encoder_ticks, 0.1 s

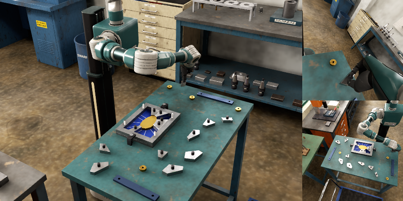R joints 98 23 -106 102 -52 53 121, 396 102 81, -1 0 -100, -54 84 1, 1, tips 15 35 124, 16 58 126, 7 45 63, -10 42 56, -22 41 51. Torso joints 648. Base. Camera 1050 -1426 993, -42 74 -53, 88 48 -3
3169,2306,845,3212,1451,2647,3423,1,15,35,124,16,58,126,7,45,63,-10,42,56,-22,41,51,648,0,0,2048

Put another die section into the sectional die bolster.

3177,2385,869,3230,1483,2738,3334,0,16,46,121,18,47,122,7,45,63,-10,43,56,-21,42,51,648,0,0,2048
